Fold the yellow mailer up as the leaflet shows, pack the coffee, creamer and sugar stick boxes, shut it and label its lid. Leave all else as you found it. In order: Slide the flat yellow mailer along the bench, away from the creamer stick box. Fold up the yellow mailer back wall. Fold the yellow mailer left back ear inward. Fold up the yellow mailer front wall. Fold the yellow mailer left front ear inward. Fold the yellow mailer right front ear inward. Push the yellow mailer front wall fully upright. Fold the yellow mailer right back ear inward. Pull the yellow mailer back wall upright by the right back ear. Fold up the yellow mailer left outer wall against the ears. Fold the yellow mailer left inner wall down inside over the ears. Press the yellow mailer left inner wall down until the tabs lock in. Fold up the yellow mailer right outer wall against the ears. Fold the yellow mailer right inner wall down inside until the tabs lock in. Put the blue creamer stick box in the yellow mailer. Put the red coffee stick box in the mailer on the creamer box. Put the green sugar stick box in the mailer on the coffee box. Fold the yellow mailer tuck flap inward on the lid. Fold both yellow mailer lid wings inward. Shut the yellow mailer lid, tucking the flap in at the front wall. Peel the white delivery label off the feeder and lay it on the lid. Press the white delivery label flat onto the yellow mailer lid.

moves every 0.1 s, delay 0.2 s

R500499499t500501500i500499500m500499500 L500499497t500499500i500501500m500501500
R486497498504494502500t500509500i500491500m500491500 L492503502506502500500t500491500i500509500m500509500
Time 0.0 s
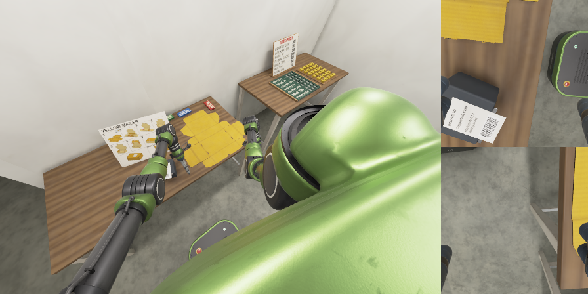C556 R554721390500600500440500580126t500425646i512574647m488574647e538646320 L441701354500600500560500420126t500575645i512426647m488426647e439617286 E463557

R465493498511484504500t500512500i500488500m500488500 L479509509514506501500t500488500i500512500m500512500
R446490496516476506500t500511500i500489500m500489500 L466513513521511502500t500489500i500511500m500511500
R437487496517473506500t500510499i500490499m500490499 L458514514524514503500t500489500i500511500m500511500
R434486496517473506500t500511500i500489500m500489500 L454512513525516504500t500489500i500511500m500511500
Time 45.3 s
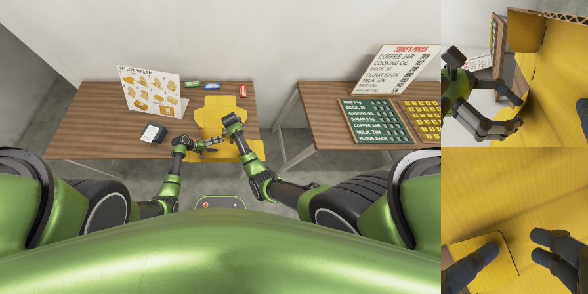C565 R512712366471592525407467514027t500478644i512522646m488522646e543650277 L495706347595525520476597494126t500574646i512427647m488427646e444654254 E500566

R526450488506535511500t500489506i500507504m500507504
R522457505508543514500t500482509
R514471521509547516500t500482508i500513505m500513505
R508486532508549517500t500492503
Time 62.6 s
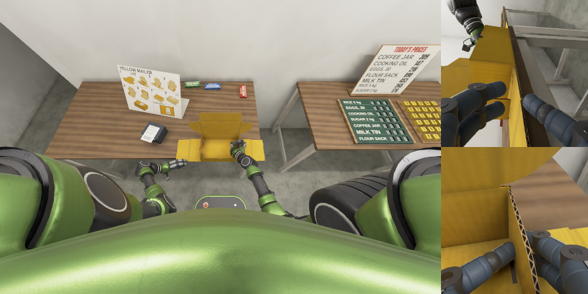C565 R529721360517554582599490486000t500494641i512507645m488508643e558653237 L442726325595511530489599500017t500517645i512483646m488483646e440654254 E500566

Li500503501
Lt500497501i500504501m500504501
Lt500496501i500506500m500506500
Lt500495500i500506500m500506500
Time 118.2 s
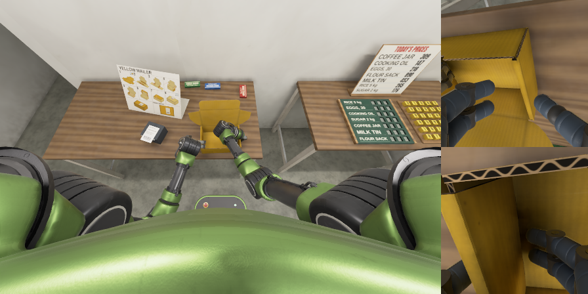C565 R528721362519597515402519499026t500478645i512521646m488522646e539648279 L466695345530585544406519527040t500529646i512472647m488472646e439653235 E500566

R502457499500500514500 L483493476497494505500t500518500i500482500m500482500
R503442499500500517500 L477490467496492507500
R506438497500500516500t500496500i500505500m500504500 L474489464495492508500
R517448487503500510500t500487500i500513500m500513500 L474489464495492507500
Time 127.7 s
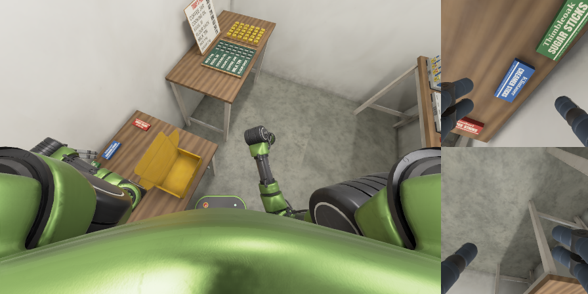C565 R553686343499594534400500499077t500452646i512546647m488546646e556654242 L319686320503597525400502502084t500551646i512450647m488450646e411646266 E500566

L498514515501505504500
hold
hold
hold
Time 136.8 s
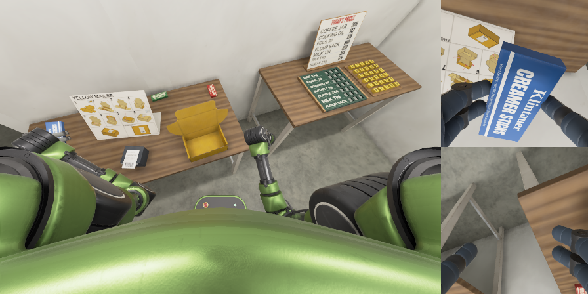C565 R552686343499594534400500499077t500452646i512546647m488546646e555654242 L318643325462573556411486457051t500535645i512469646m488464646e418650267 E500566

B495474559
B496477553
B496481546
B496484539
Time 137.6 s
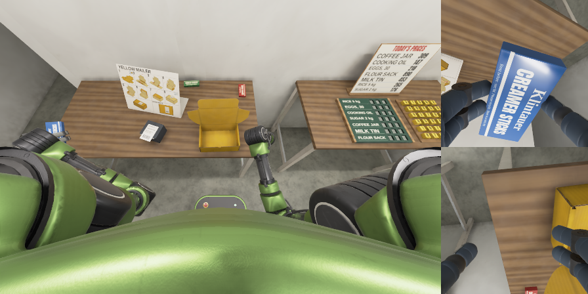C565 R552686343499594534400500499077t500452646i512546647m488546646e556654242 L318643325461573556411486457051t500535645i512469646m488464646e419650265 E500566

hold
hold
hold
hold
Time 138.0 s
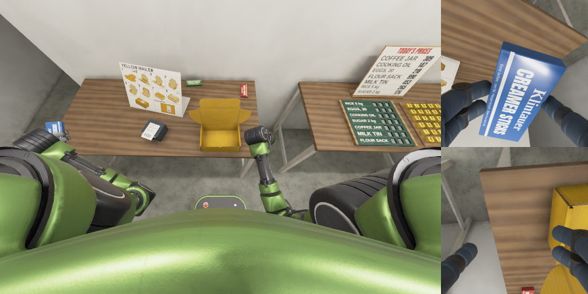C565 R552686343499594534400500499077t500452646i512546647m488546646e556654242 L318643325461573556411486457051t500535645i512469646m488464646e419650264 E500566

hold
hold
hold
L516505514500502497500
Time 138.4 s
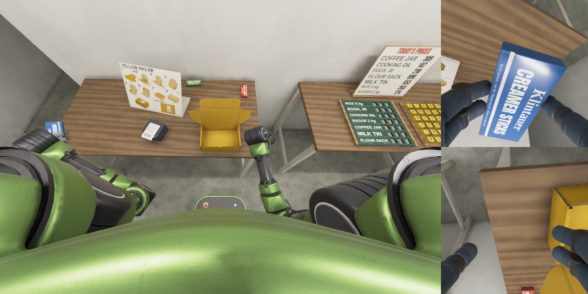C565 R552686343499594534400500499077t500452646i512546647m488546646e556654242 L318643325461573556411486457051t500535645i512469646m488464646e419650264 E500566

L532510530500504495500
L545514541499505492500
L549515543499506492500
L551516541499506491500
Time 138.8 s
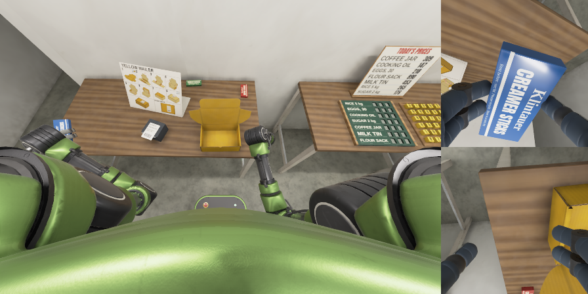C565 R553686343500594534400500499077t500452646i512546647m488546646e557654242 L325646331466575557409489459051t500535645i512469646m488464646e421650264 E500566

L552516538499506491500
L554515535498505492500
L556515533498505492500
L558515531498506492500
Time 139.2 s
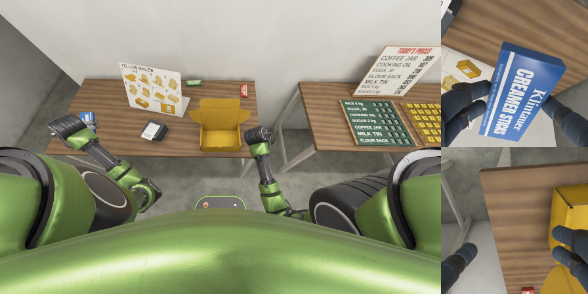C565 R552686343499594534400500499077t500452646i512546647m488546646e556654242 L342651345477578558406498465051t500535645i512469646m488464646e425651267 E500566

L559515528497506492500
L560515525497506492500
L561514522496505492500
L562514520496505492500
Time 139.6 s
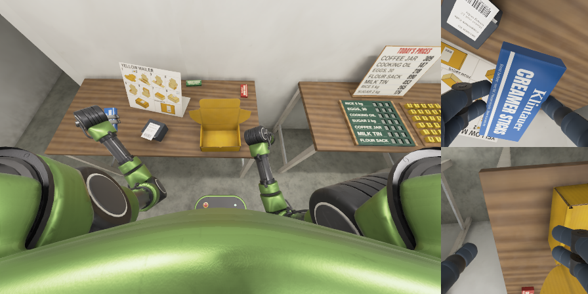C565 R552686343499594534400500499077t500452646i512546647m488546646e556654242 L362657356488582556404506471051t500535645i512469646m488464646e429651268 E500566

L563514517496505493500
L564514514496505493500
L564514510495505494500
L565513506495505494500
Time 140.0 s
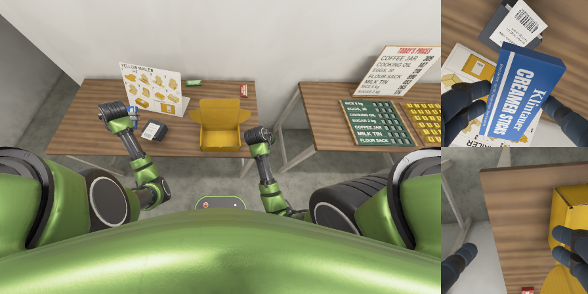C565 R552686342499594534400500499077t500452646i512546647m488546646e556654242 L383663363498585552404513476051t500535645i512469646m488464646e434652269 E500566

L565514503495505494500
L565513499495505494500
L565513496494505495500
L565513492494505495500
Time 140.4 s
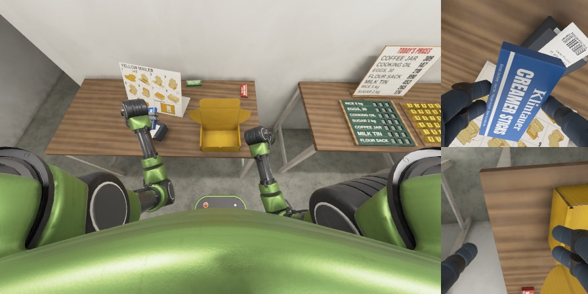C565 R552686342499594534400500499077t500452646i512546647m488546646e556654242 L406668366507588547404518481051t500535645i512469646m488464646e438652268 E500566

L565513490494505496500
L565513489495505496500
L564514491495505497500
L563517496495504497500
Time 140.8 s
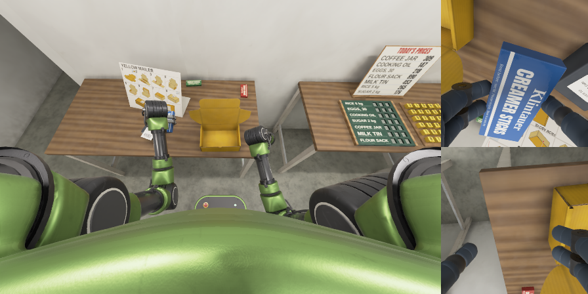C565 R552686342499594534400500499077t500452646i512546647m488546646e556654242 L428673364514590540404521485051t500535645i512469646m488464646e442653265 E500566

L562520503496504498500
L563521506497504499500
L563521505498504500500
L564520501498503501500
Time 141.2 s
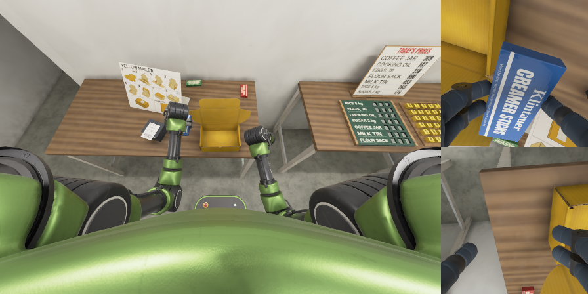C565 R552686343499594534400500499077t500452646i512546647m488546646e556654242 L450679363518592535403523488051t500535645i512469646m488464646e446653265 E500566

L565519497499503502500
L566518494500502504500
L566517492501502506500
L564517489502502508500
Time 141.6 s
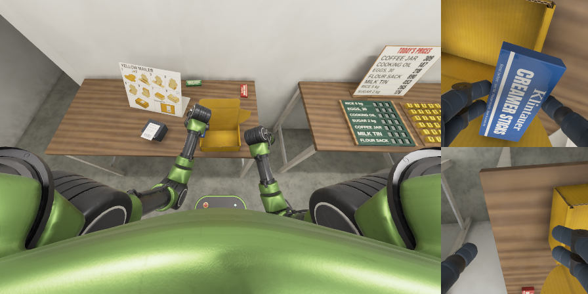C566 R552686342499594534400500499077t500452646i512546647m488546646e556654242 L473686364517593532403521491051t500535645i512469646m488464646e450652268 E500566

L560518489502501510500
L543528495498499512500
L525538503494497512500
L509545508493497508500
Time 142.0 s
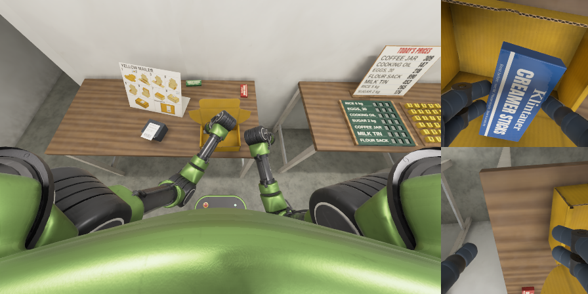C565 R552686342499594534400500499077t500452646i512546647m488546646e556654242 L494693361507594533401510493051t500535645i512469646m488464646e458650272 E500566

L502548507494498504500
L499548504
L499545502
L499536501
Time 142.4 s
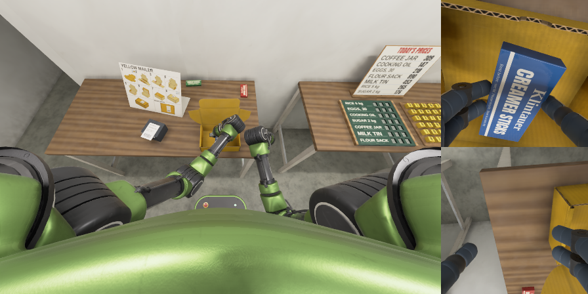C566 R552686342499594534400500499077t500452646i512546647m488546646e555654242 L498709363497596526401500489051t500535645i512469646m488464646e466646280 E500566

L499527500t500494499i500505500m500506499
L499515499t500498500i500502500m500502500
Lt500501500i500499500m500499500
Lt500502500i500498500m500498500
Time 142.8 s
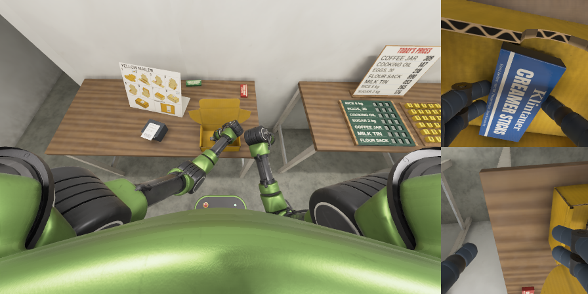C565 R552686342499594534400500499077t500452646i512546647m488546646e556654242 L498721364497597526401500489052t500536645i512469646m488464646e468644283 E500566

Lt500503500i500496500m500496500
Lt500504500i500495500m500495500
Lt500508500i500487500m500493500
Lt500506500i500486500m500495500
Li500486500
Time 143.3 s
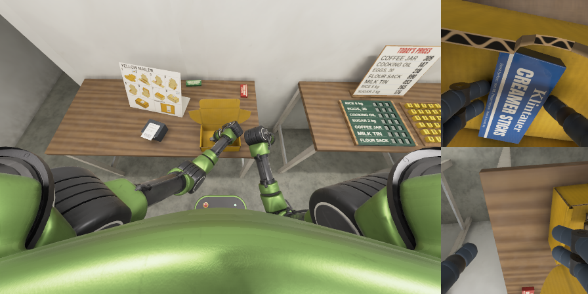C565 R552686342499594534400500499077t500452646i512546647m488546646e556654242 L498722364497597526401500489058t500539645i512467646m488461647e468644283 E500566

Li500490500m500499500
R499501501500502502500 L500497499i500493500
R498510510502510513500 L500482499i500496500
R497519521503520525500 L500464498501500500500i500502500
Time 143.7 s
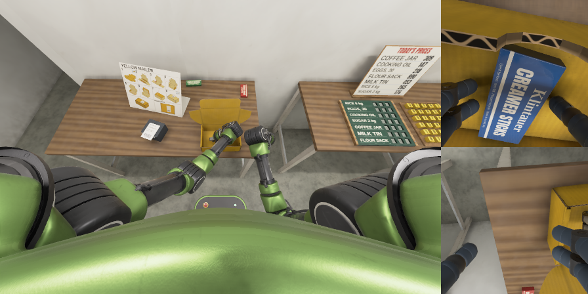C565 R552686342499594534400500499077t500452646i512546647m488546646e556654242 L498722364497597526401500489073t500545645i512453646m488456647e468644283 E500566

R499522530504527534500 L500449495505501500500i500505500
R501519533504531537500 L498443490509501499500t500503500i500503500m500497500
R506513533503533537500 L493444486511502499500i500502500
R510508532503534536500 L485449484510503499500m500498500
